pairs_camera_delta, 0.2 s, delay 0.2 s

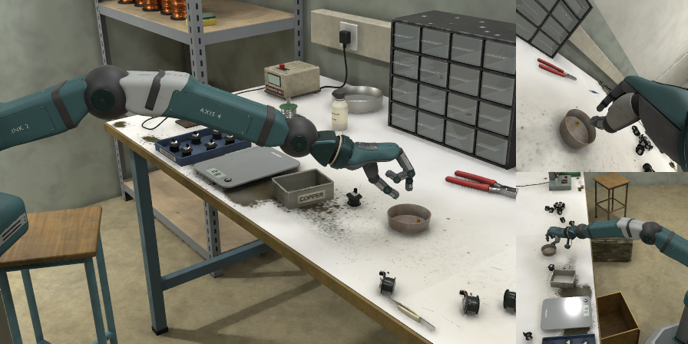R 280 33 1316, 53 77 35, 85 -49 -20, 6, tips 15 32 124, 15 61 125, 6 44 74. Camera 656, -5 -91 -40

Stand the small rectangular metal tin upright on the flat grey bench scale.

position x=-9 y=-4 z=+2 rotation rx=-0.2 ry=-0.8 rz=+0.6 grip=+4 thumb thumb_x=+0 thumb_y=-4 thumb_z=+0 index index_x=+0 index_y=+4 index_z=+0 middle middle_x=+0 middle_y=+0 middle_z=+0
